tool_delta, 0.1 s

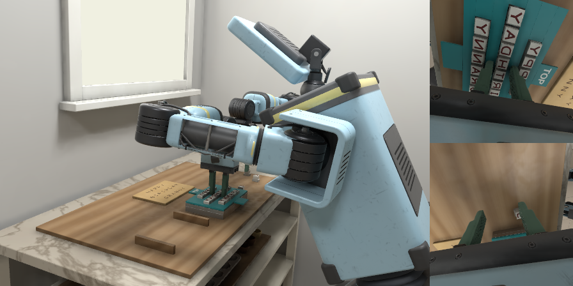R 102 379 1362, 0 100 1, 91 0 -42, 57. L 32 415 1182, 0 100 0, -91 0 42, 29. Base. Camera 471, 1 21 98, 100 -5 0

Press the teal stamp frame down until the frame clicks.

R500499501500500500500 L500500517500500500500 B500500500
